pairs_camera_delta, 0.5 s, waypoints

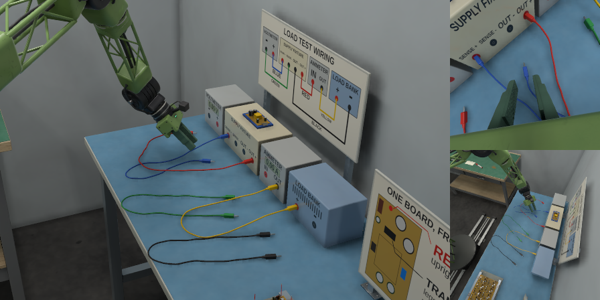R -96 -14 1929, 65 69 33, -9 50 -86, 30. Base. Camera 1015, 2 -87 -50

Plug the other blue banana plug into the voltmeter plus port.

position x=+23 y=+25 z=+12 grip=-8 | base forward=+0 left=+0 turn_left=+0.0
